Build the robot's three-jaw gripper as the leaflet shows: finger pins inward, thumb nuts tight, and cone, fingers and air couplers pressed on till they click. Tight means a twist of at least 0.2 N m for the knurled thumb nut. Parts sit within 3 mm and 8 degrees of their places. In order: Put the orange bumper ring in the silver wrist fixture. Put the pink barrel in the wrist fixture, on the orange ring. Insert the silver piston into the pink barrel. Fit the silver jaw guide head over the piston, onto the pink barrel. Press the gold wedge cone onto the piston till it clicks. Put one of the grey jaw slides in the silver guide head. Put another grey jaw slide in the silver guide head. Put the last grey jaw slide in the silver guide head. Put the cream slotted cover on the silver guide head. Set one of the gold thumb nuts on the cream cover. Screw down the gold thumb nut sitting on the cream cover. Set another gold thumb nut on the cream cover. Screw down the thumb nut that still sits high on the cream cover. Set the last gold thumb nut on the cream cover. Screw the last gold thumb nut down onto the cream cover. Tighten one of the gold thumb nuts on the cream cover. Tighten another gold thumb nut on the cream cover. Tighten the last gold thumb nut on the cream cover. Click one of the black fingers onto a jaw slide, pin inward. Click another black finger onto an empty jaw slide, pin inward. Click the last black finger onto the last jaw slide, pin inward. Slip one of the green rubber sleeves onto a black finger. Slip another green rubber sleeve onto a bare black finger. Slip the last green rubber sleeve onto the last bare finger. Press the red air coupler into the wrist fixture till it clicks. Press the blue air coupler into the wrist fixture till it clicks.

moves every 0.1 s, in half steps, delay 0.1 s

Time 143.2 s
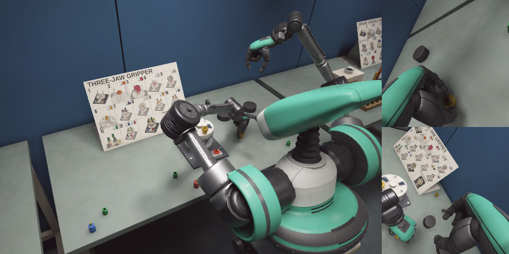C538 R564630501501600501413500549021t516522625i515571626m506544574r490540566l478539560e642643481 L558706494499600501446500416024t515480625i515427625m506456574r490460566l478461559e492630414

Lt501496500i500502500
Lt501494500i500504500
Lt500494500i499504500
Lt500495500i500504500
Lt500495500i500505500
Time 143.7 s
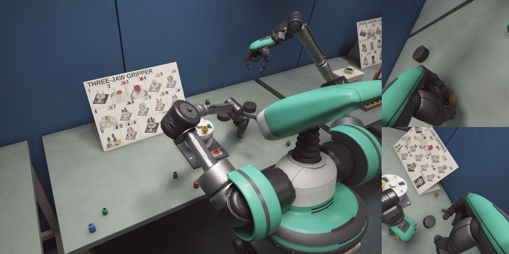C538 R564630501501600501413500549021t516522625i515571626m506544574r490540566l478539560e642643481 L558706494499600501446500416016t515474625i515430625m506456574r490460566l478461559e492630414

Lt500495500i500505500
Lt500495500i500505500
Lt500497499i500503499
Lt500491497i501508498m500500499r500499499l501500499
Lt501486495i502513496m500500497r500500497l501500497
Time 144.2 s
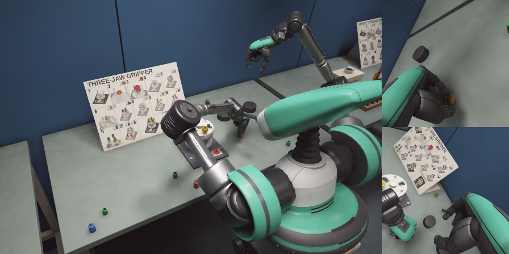C538 R564630501501600501413500549021t516522625i515571626m506544574r490540566l478539560e642643481 L558706494499600501446500416011t515471625i515434625m507456574r490460566l478461559e492630414

Lt501484495i502515495
Li502516495m500500497r500500497l501500497
Lm500500497r500500497
Lm500500497r500500497l501499498
Lm500500497r500500497l500500498
